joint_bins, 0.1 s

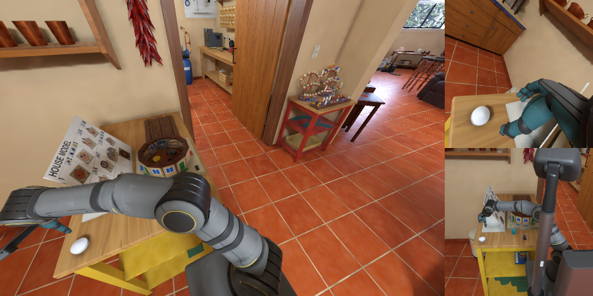R joints -41 33 25 70 -36 47 38, 393 481 148, 2 2 -100, 79 62 3, 60, tips 13 3 105, 17 76 105, 3 75 106. Torso joints 473. Base. Camera 16 123 614, 68 -33 -65, -43 -90 0

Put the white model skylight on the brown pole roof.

123 133 123 132 123 120 136 188 128 128 128 128 128 128 128 128 128 128 128 128 128
